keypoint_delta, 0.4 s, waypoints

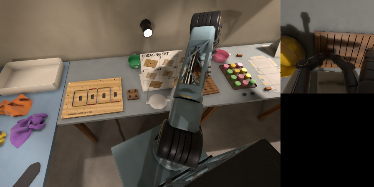R 521 867 867, 1 100 -4, 19 -4 -98, 0, tips 0 -12 175, 30 120 161, 0 9 177, -30 121 160. Base. Head -25 56. Camera 922, 0 83 55, 100 0 0

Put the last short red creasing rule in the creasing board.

R500482500t500510496i500489509m500485492r500488509 B500500500
